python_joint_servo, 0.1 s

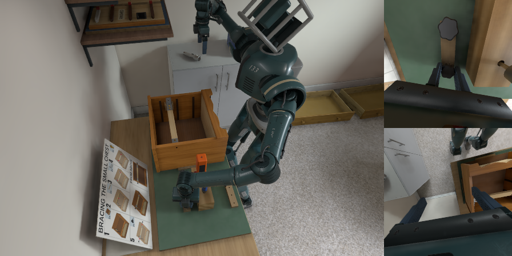R joints 128 71 -87 128 -54 112 -115, 275 -274 1216, -1 0 -100, 0 100 0, 110. L joints 76 59 -103 77 -92 64 -83, 481 413 842, 0 0 -100, -98 22 0, 29. Torso joints 454. Base. Camera 533 853 1850, -12 -66 -75, -98 18 0
right.servo_j([2.240, 1.236, -1.524, 2.235, -0.938, 1.946, -2.012])
right.gripper.move(0.110)
left.servo_j([1.333, 1.030, -1.806, 1.351, -1.601, 1.115, -1.451])
left.gripper.move(0.029)
torso.move(0.454)
base.move(0.000, 0.000, 0.000)

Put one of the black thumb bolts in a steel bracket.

left.servo_j([1.339, 1.034, -1.805, 1.357, -1.601, 1.122, -1.449])
left.gripper.move(0.026)
